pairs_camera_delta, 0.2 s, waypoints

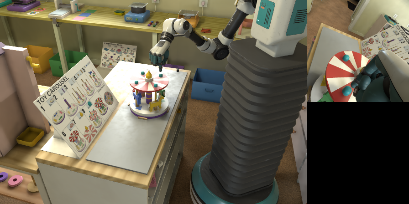R 35 -162 1328, -3 92 39, -59 30 -75, 0, tips 21 44 80, 18 48 125, 6 43 74, -10 40 67, -22 38 60. Base. Camera 1652, 0 -81 -58

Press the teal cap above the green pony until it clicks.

position x=+1 y=+9 z=+7 rotation rx=-0.3 ry=+0.1 rz=+0.1 thumb thumb_x=+0 thumb_y=+0 thumb_z=+0 index index_x=-1 index_y=+1 index_z=+0 middle middle_x=+0 middle_y=+0 middle_z=+0 ring ring_x=+0 ring_y=+0 ring_z=+0 little little_x=+0 little_y=+0 little_z=+0 | base forward=+0 left=+0 turn_left=+0.0
